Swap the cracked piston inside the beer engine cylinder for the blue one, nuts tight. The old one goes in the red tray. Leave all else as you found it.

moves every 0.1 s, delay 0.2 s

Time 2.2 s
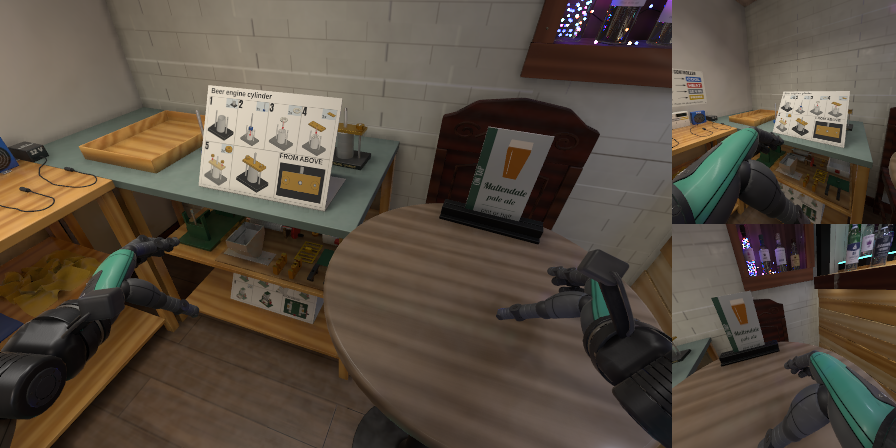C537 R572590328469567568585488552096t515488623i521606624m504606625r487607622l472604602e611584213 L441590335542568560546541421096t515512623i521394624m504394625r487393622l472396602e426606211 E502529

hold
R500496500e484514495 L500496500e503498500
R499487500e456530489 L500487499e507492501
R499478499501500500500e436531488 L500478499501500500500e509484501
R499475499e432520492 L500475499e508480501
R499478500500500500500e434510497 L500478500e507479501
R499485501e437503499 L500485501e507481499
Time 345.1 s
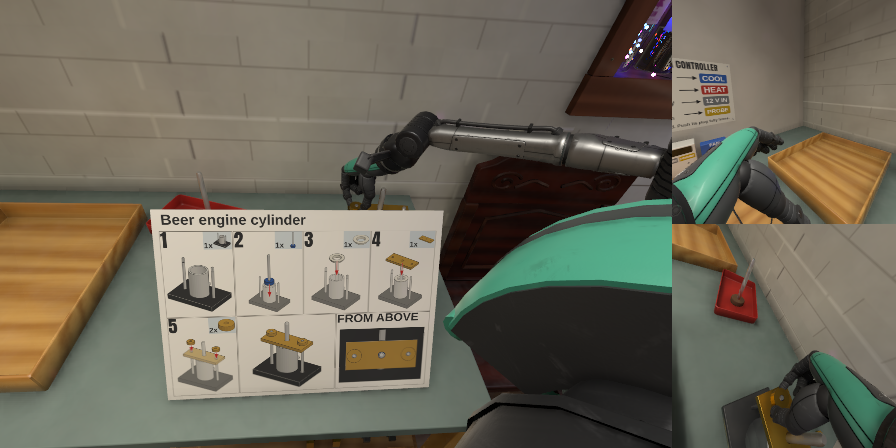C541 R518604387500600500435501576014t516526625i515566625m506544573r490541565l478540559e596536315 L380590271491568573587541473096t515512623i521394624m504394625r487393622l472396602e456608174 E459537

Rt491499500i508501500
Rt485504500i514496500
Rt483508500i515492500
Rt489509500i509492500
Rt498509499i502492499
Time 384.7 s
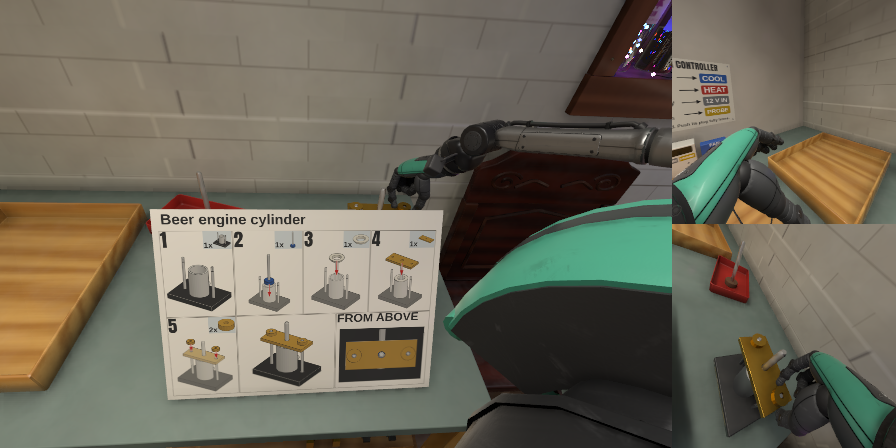C541 R543603386500600500435500576011t501529624i529566626m507543569r490540562l479540556e603527302 L379590269490568573587541473096t515512623i521394624m504394625r487393622l472396602e456608172 E459537

Rt510513499i493487497r500500501
Rt511507500i495491498m500500501
Rt511507499i495491497r500500501
Rt512507499i495492497l500500501
Rt512508498i494492496
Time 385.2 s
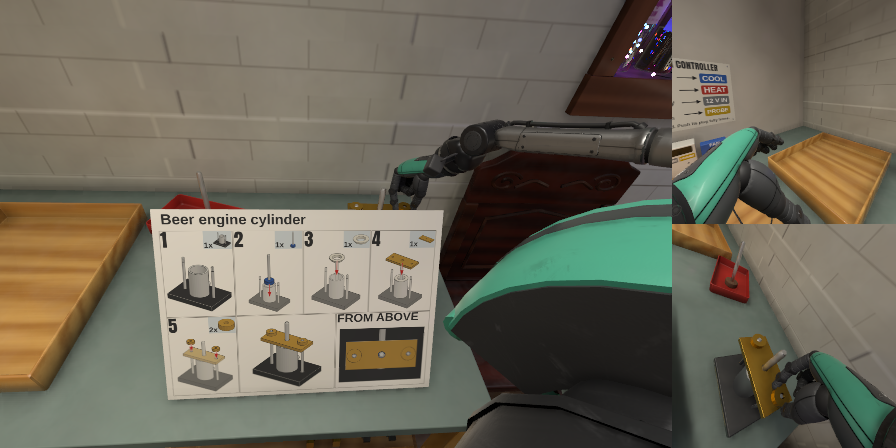C541 R543603386500600500435500576000t501536624i528560626m507543571r490540563l479540557e603527302 L379590269490568573587541473096t515512623i521394624m504394625r487393622l472396602e456608172 E459537

Rt512508497i494491496
Rt512509497i493490496
Rt512510496i494489496
Rt511512496i495489496
hold
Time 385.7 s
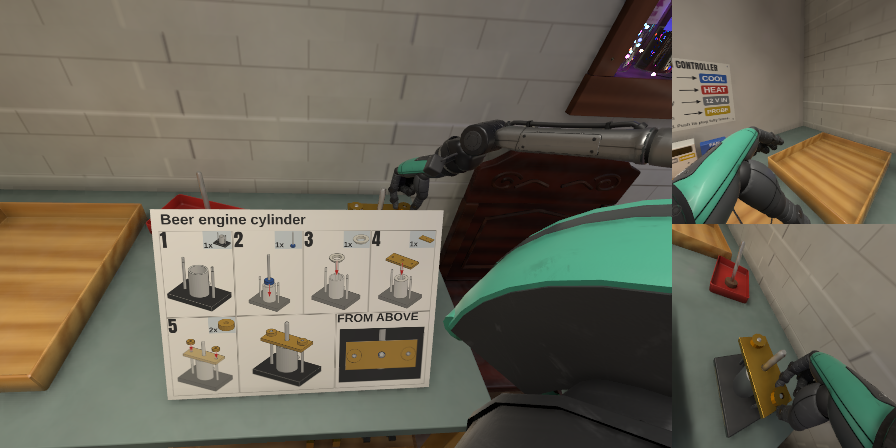C541 R543603386500600500435500576008t509531625i521564626m507543571r490540564l478540558e603527302 L379590269490568573587541473096t515512623i521394624m504394625r487393622l472396602e456608172 E459537

Rt503499500i497501500m500500501
Rt501496500i498504500
Rt500495500i499504500
Rt496497500i504503500
Rt490501500i511499500
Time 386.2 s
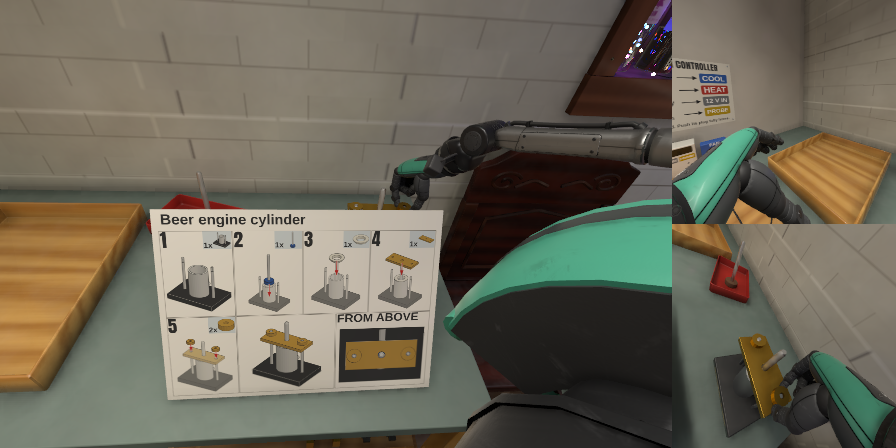C541 R543603386500600500435500576012t514528625i515567626m507543572r490540564l478540558e603527302 L379590269490568573587541473096t515512623i521394624m504394625r487393622l472396602e456608172 E459537

Rt485505500i514495500
Rt487508500i513493500
Rt494509499i505492499
Rt504511499i498490498
Rt510513498i494487497
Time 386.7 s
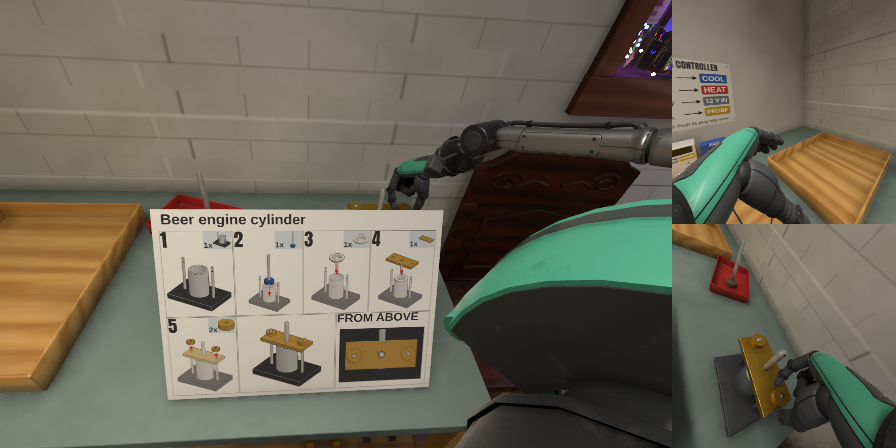C541 R543603386500600500435500576009t499530625i530564626m507543572r490540564l478540558e603527302 L379590269490568573587541473096t515512623i521394624m504394625r487393622l472396602e456608172 E459537

Rt511508500i494490498
hold
Rt510507499i494491497
Rt511508498i494491496
Rt512508497i494491496
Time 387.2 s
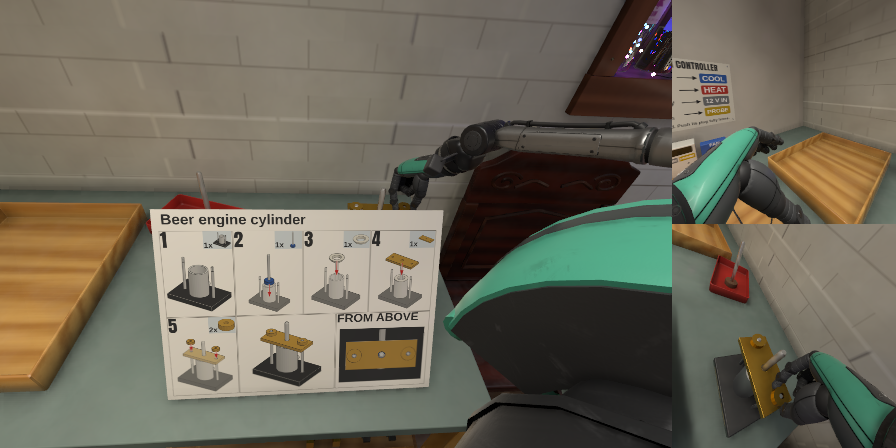C541 R543603386500600500435500576002t502535625i528560626m507543572r490540564l478540558e603527302 L379590269490568573587541473096t515512623i521394624m504394625r487393622l472396602e456608172 E459537

Rt513509497i494491496
Rt513510496i494490496
Rt512511496i494489496
hold
Rt504500500i496500500
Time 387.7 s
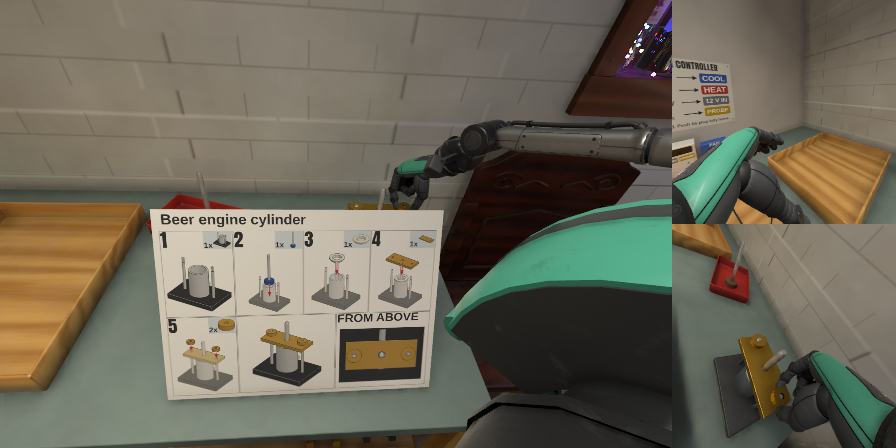C541 R543603386500600500435500576008t508531624i521564626m507543572r490540564l478540558e603527302 L379590269490568573587541473096t515512623i521394624m504394625r487393622l472396602e456608172 E459537

Rt502498500i498503500
Rt501496500i499505500
Rt499497500i503503500
Rt492499500i508501500
Rt487504500i513496500
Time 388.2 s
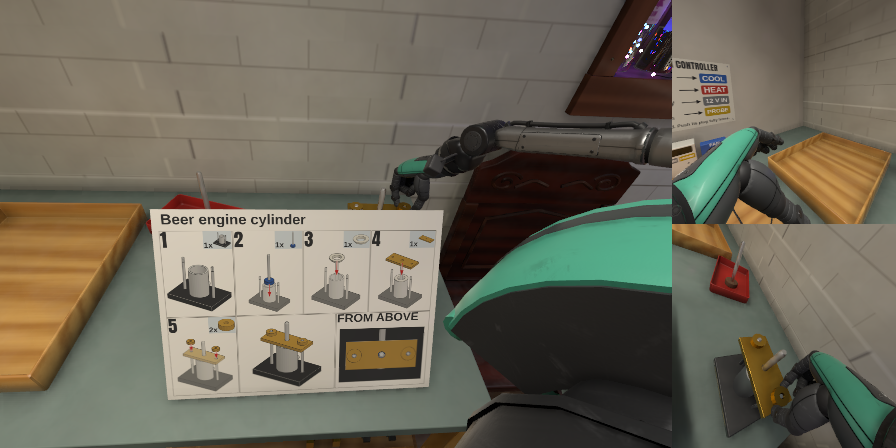C541 R543603386500600500435500576014t514527624i515568626m507543572r490540564l478540558e603527302 L379590269490568573587541473096t515512623i521394624m504394625r487393622l472396602e456608172 E459537

Rt485507500i514493500
Rt491508500i509492500
Rt500510499i501490498
Rt508513499i495488497
Rt510513498i493487496
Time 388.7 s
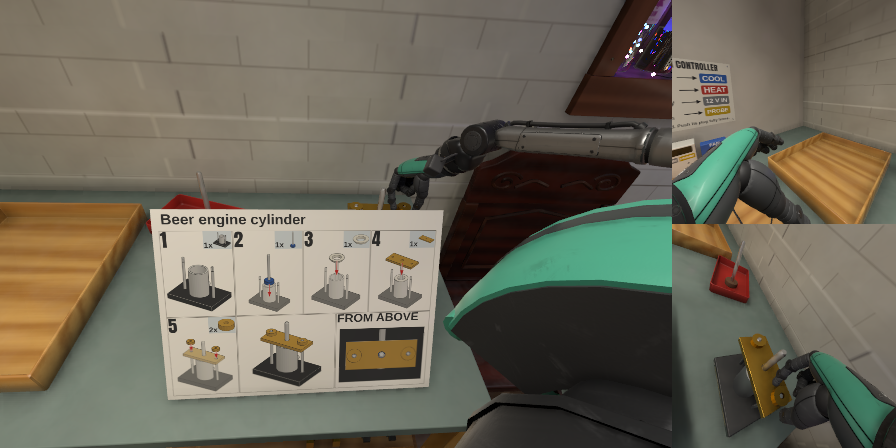C541 R543603386500600500435500576008t499531625i531564626m507543572r490540564l478540558e603527302 L379590269490568573587541473096t515512623i521394624m504394625r487393622l472396602e456608172 E459537

Rt511507499i494491497
Ri494491497
Rt511507499i494491497
Rt512508498i494491497
Rt512509497i493491496
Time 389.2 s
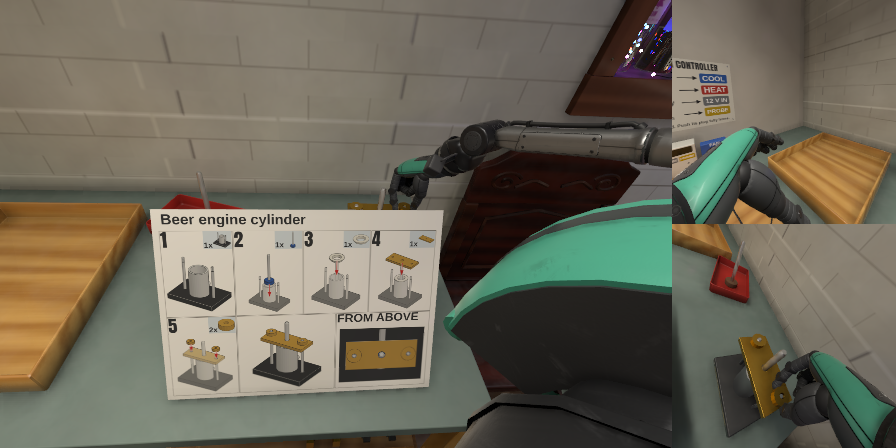C541 R543603386500600500435500576002t502535624i528561626m507543572r490540564l478540558e603527302 L379590269490568573587541473096t515512623i521394624m504394625r487393622l472396602e456608172 E459537

Rt513510497i493490496
Rt513511496i494489496
Ri495488496
Rt509514496
Rt503499500i497501500
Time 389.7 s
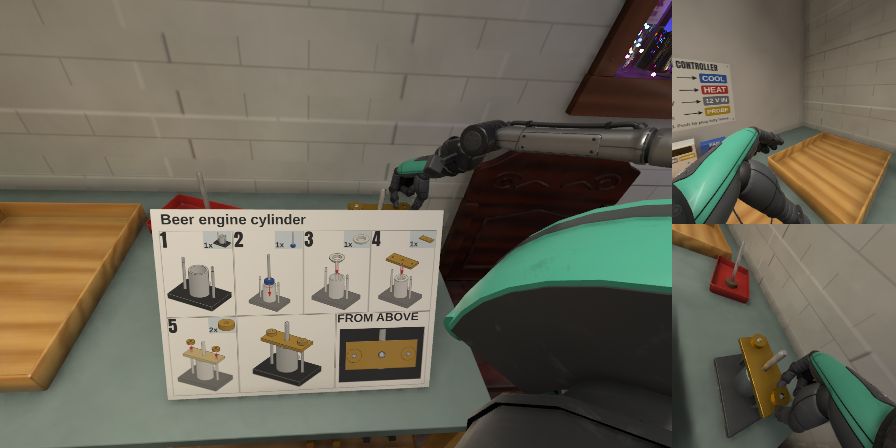C541 R543603386500600500435500576010t509530625i519565626m507543572r490540564l478540558e603527302 L379590269490568573587541473096t515512623i521394624m504394625r487393622l472396602e456608172 E459537

Rt502496500i500504500
Rt500496500i501504500
Rt495498500i506502500
Rt488502500i511498500
Rt484506500i514494500
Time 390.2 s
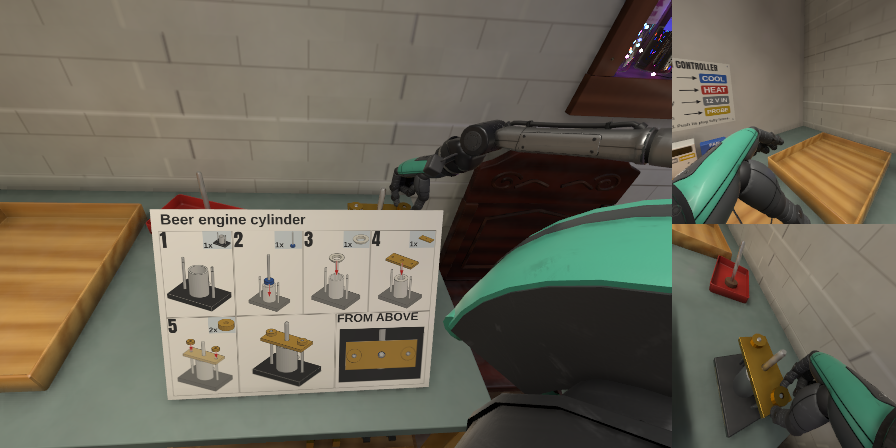C541 R543603386500600500435500576016t515526625i515569626m507543572r490540564l478540558e603527302 L379590269490568573587541473096t515512623i521394624m504394625r487393622l472396602e456608172 E459537

Rt488509499i511492499
Rt496510499i504491499
Rt505512499i497489498
Rt510513499i493487497
Rt512508500i494490498
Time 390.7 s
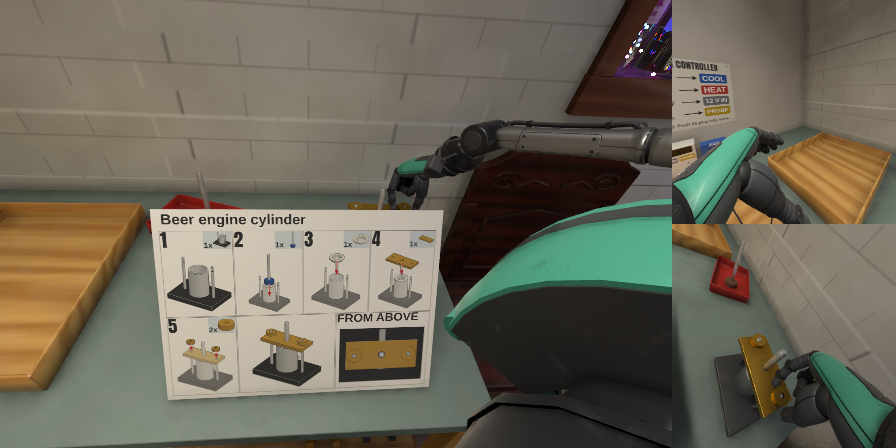C541 R543603386500600500435500576003t499534624i531561625m507543572r490540564l478540558e603527302 L379590269490568573587541473096t515512623i521394624m504394625r487393622l472396602e456608172 E459537

Ri494491497
Rt512508499
Rt512508498i494491496
Rt512509497i494490496
Rt512510496i493490496
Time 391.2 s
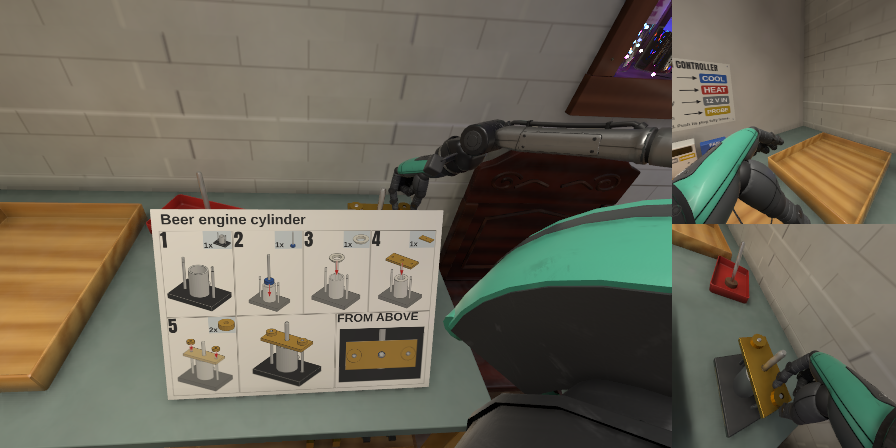C541 R543603386500600500435500576004t503534625i527562626m507543572r490540564l478540558e603527302 L379590269490568573587541473096t515512623i521394624m504394625r487393622l472396602e456608172 E459537

Rt511511496i493489496
Rt510512496
Rt509513496i497487496
Rt503499500i498500500
Rt501496500i498503500
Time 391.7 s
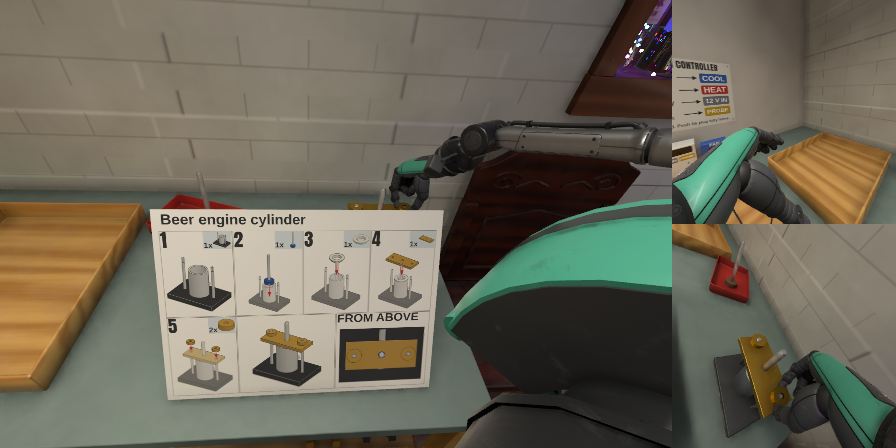C541 R543603386500600500435500576010t513530625i517566626m507543572r490540564l478540558e603527302 L379590269490568573587541473096t515512623i521394624m504394625r487393622l472396602e456608172 E459537

Rt500495500i499505500
Rt497497500i503503500
Rt491500500i510500500
Rt486505500i514495500
Rt485508499i513493499
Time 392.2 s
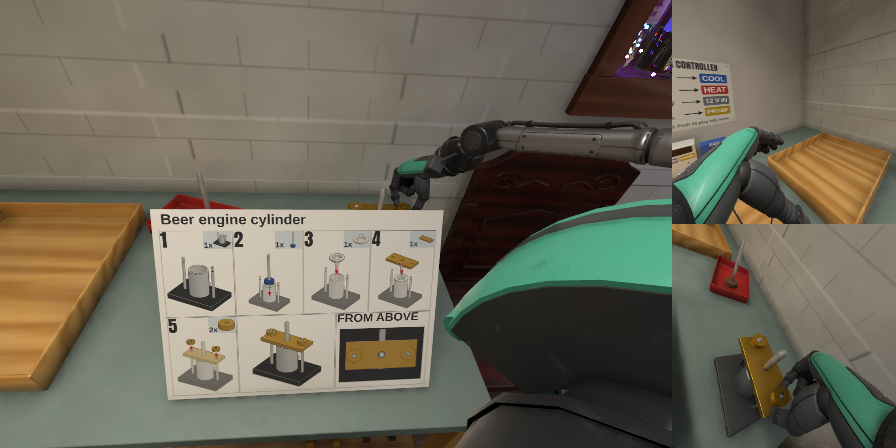C541 R543603386500600500435500576016t514525625i515570626m507543572r490540564l478540558e603527302 L379590269490568573587541473096t515512623i521394624m504394625r487393622l472396602e456608172 E459537

Rt492509499i507492499
Rt501511499i499490498
Rt509512499i494488498
Rt510512499i493488497
Rt511507500i495491498
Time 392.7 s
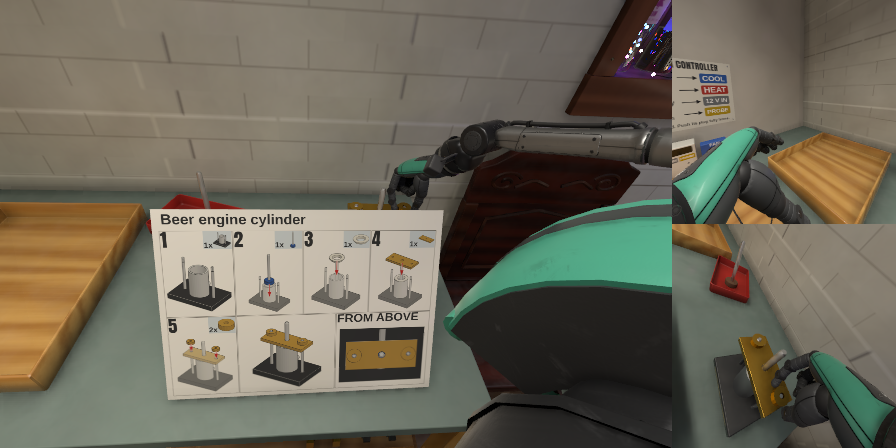C541 R543603386500600500435500576003t499535624i530561625m507543572r490540564l478540558e603527302 L379590269490568573587541473096t515512623i521394624m504394625r487393622l472396602e456608172 E459537

Rt511506499i495492497
Rt512507499i495492497
Rt512508497i494491496
Rt512509497i493491496
Rt512510496i493490496
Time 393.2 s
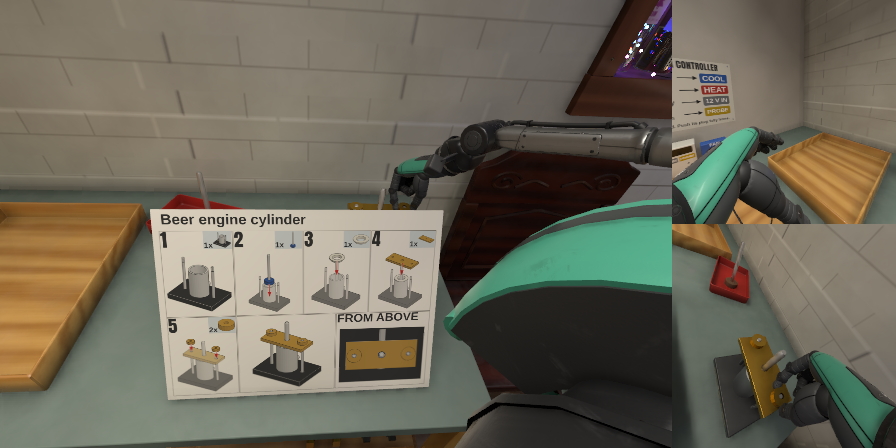C541 R543603386500600500435500576004t504534625i526562626m507543572r490540564l478540558e603527302 L379590269490568573587541473096t515512623i521394624m504394625r487393622l472396602e456608172 E459537

Rt512511496i494489496
Ri496488496
Rt508513496
Rt502498500i498502500
Rt501495500i500505500
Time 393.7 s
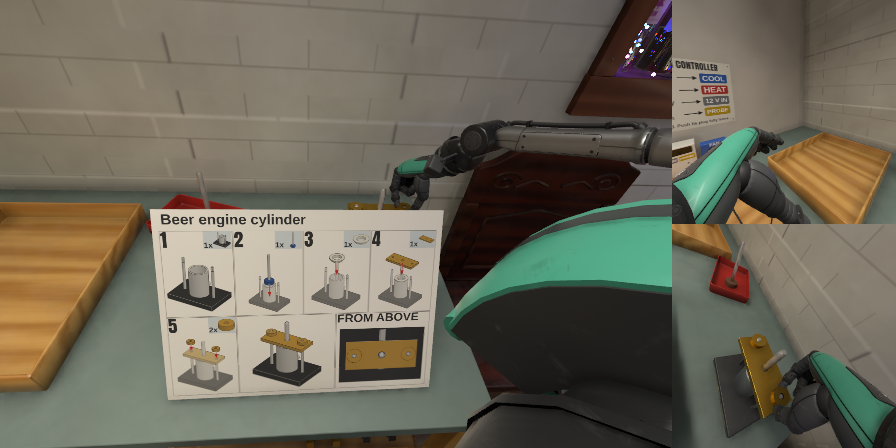C541 R543603386500600500435500576010t513530624i516565626m507543572r490540564l478540558e603527302 L379590269490568573587541473096t515512623i521394624m504394625r487393622l472396602e456608172 E459537

Rt499496500i502505500
Rt493498500i507502500
Rt487503500i512497500
Rt485507500i514493500
Rt489508500i510492500
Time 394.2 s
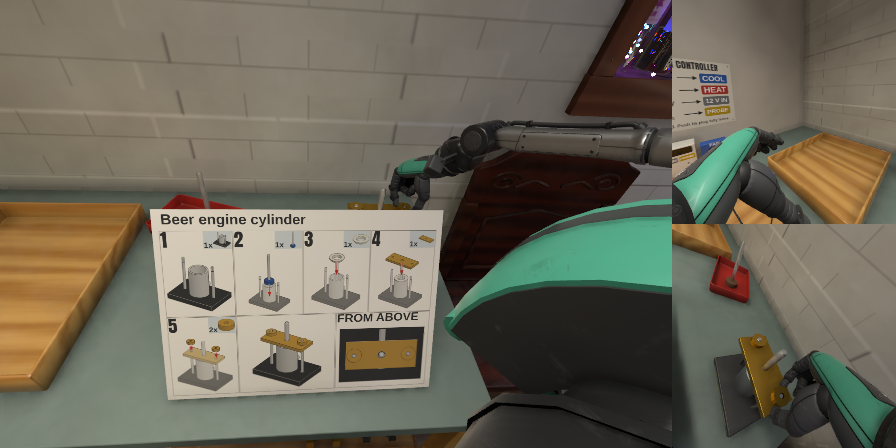C541 R543603386500600500435500576016t513525624i517570626m507543572r490540564l478540558e603527302 L379590269490568573587541473096t515512623i521394624m504394625r487393622l472396602e456608172 E459537

Rt498510499i502491499
Rt507512499i496489498
Rt510513498i493487496
Rt511507499i494491497
hold
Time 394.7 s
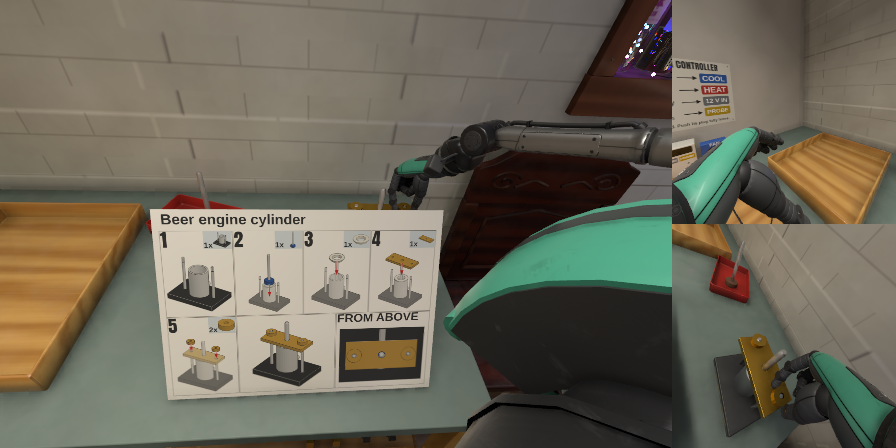C541 R543603386500600500435500576001t500536624i530560626m507543572r490540564l478540558e603527302 L379590269490568573587541473096t515512623i521394624m504394625r487393622l472396602e456608172 E459537

Rt511507499i494491497
Rt511508498
Rt512508497i493491496
Rt513510497i494490496
Rt513511497i494490496
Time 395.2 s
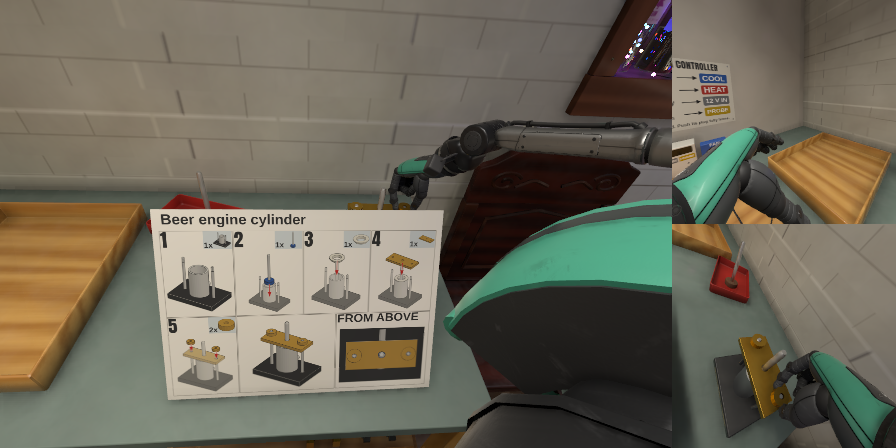C541 R543603386500600500435500576004t503533624i526562626m507543572r490540564l478540558e603527302 L379590269490568573587541473096t515512623i521394624m504394625r487393622l472396602e456608172 E459537

Rt511512496i495488496
Rt510513496
Rt504499500i497501500
Rt502497500i499504500
Rt501496500i500504500
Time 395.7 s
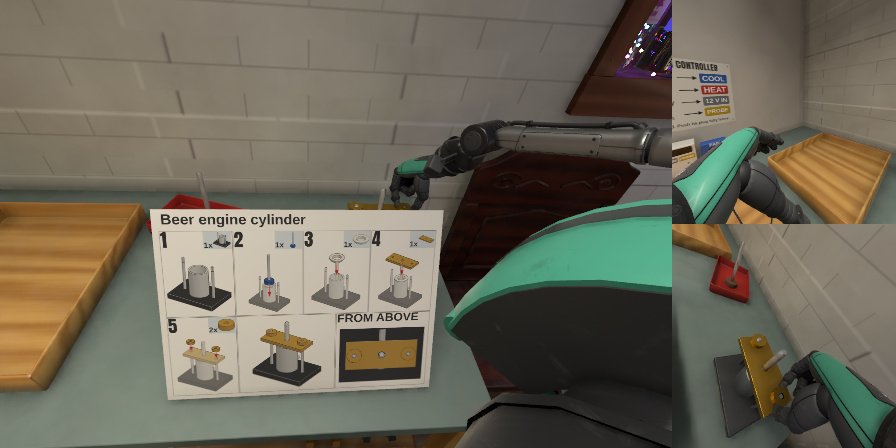C541 R543603386500600500435500576011t513529625i515566626m507543572r490540564l478540558e603527302 L379590269490568573587541473096t515512623i521394624m504394625r487393622l472396602e456608172 E459537

Rt496498500i504502500
Rt490501500i510499500
Rt485505500i514495500
Rt487508499i513493499
Rt494509499i506492499
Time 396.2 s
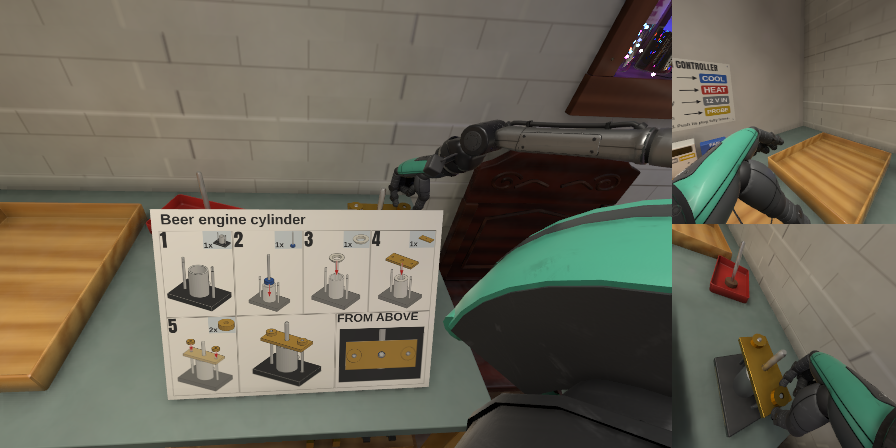C541 R543603386500600500435500576016t510525625i519569626m507543572r490540564l478540558e603527302 L379590269490568573587541473096t515512623i521394624m504394625r487393622l472396602e456608172 E459537

Rt503511499i498490498
Rt509513499i493487497
Rt512508500
Ri495490497
Rt511508499i495491497
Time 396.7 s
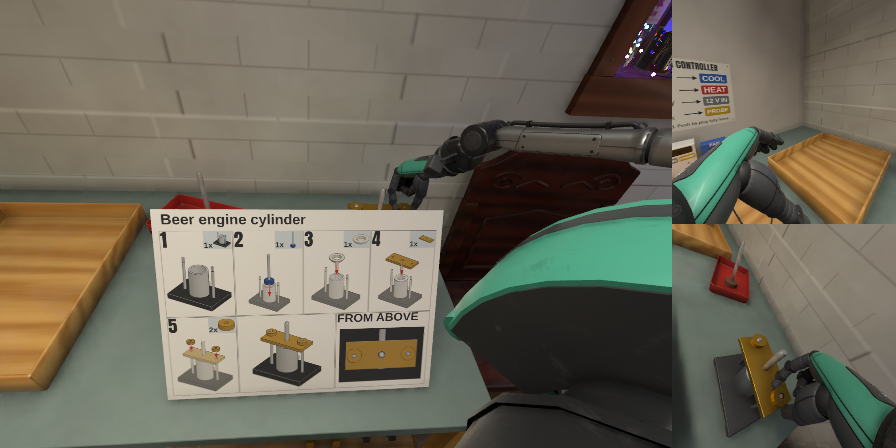C541 R543603386500600500435500576002t501535624i529561626m507543572r490540564l478540558e603527302 L379590269490568573587541473096t515512623i521394624m504394625r487393622l472396602e456608172 E459537

Rt511508498i494491497
Rt512508497i493491496
Rt513509497i493490496
Rt513510497i493490496
Rt512512496i494489496
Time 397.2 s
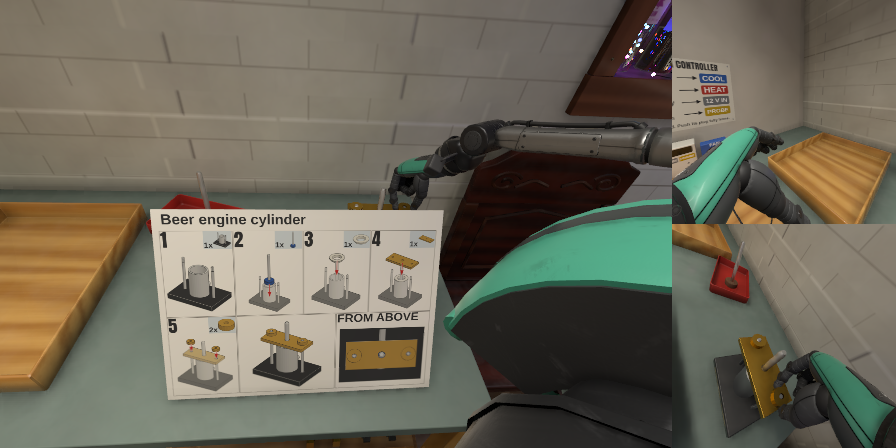C541 R543603386500600500435500576007t504532624i524563626m507543572r490540564l478540558e603527302 L379590269490568573587541473096t515512623i521394624m504394625r487393622l472396602e456608172 E459537

Rt511513496
Rt505500500i497500500
Rt502497500i499502500
Rt500495500i499504500
Rt498497500i502503500
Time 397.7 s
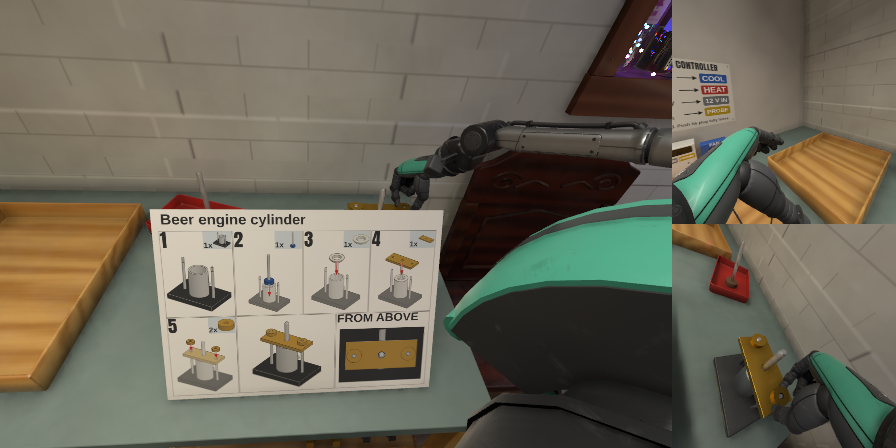C541 R543603386500600500435500576011t515529625i515567626m507543572r490540564l478540558e603527302 L379590269490568573587541473096t515512623i521394624m504394625r487393622l472396602e456608172 E459537

Rt492499500i508500500
Rt486504500i513496500
Rt485507500i514493500
Rt491509499i509492499
Rt500510499i501491499
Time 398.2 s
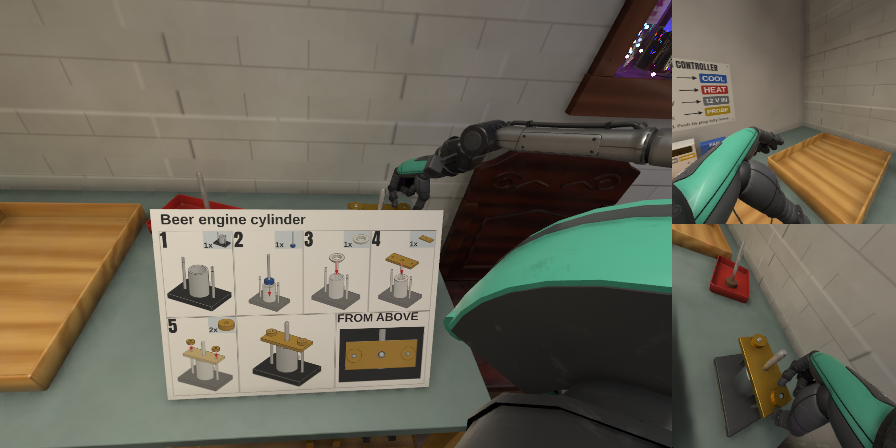C541 R543603386500600500435500576015t508526625i523569626m507543572r490540564l478540558e603527302 L379590269490568573587541473096t515512623i521394624m504394625r487393622l472396602e456608172 E459537

Rt508513498i495488497
Rt510512499i493487497
Rt510507500i494491498
Rt511507499i494492497
Rt512507499
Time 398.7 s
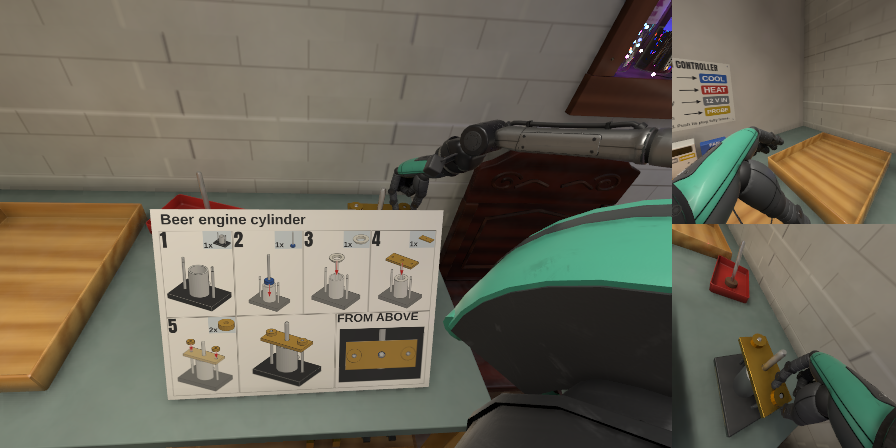C541 R543603386500600500435500576000t501536624i529559625m507543572r490540564l478540558e603527302 L379590269490568573587541473096t515512623i521394624m504394625r487393622l472396602e456608172 E459537

Rt512508498i494491496
Rt512509497i494491496
Rt511510496i493490496
Rt511511496i494489496
Rt510512496i495488496
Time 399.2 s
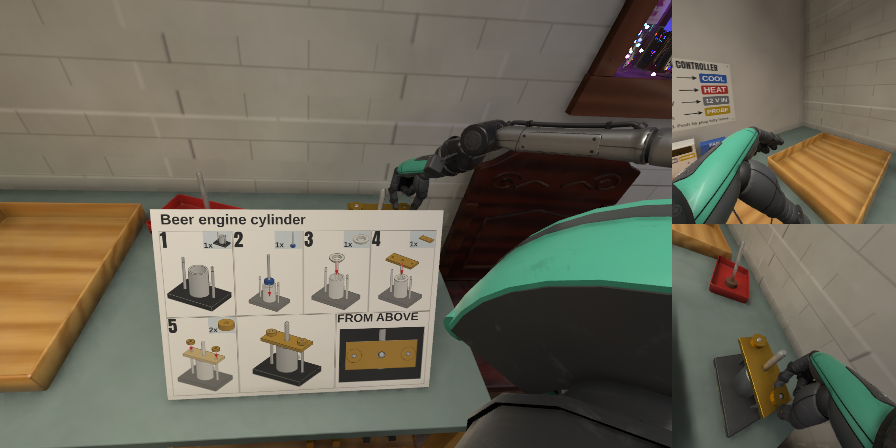C541 R543603386500600500435500576007t508531625i523564626m507543572r490540564l478540558e603527302 L379590269490568573587541473096t515512623i521394624m504394625r487393622l472396602e456608172 E459537

hold
Rt502498500i498502500
Rt501496499i500505500
Rt499495500i501505500
Rt494498500i505502500
